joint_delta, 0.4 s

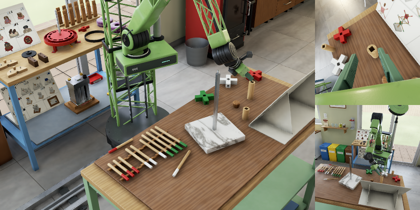R joints -13 36 110 62 50 -128, 753 327 970, -10 68 -73, 100 7 -6, 50. Torso joints 588. Base. Camera 2073 -717 1972, -75 31 -58, 41 91 -4

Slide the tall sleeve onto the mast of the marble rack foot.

R501514501541497425500 B500500500
